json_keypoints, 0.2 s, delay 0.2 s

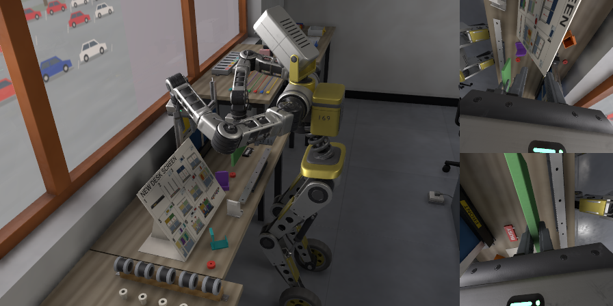R 304 34 176, 1 0 -100, -100 0 -1, 11. L 420 295 352, 1 -26 -96, 100 1 0, 34. Base. Camera -236 1588 1055, 31 -81 -50, -94 -33 -4
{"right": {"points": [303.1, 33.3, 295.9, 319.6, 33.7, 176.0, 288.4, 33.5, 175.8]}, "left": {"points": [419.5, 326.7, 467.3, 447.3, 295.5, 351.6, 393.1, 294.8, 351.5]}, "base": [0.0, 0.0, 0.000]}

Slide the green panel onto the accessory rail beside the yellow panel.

{"right": {"points": [340.1, -12.6, 377.0, 350.5, -13.6, 257.0, 330.5, -13.7, 257.0]}, "left": {"points": [419.4, 326.5, 467.3, 447.2, 295.5, 351.6, 393.0, 294.7, 351.5]}, "base": [-0.1, 0.0, 0.000]}
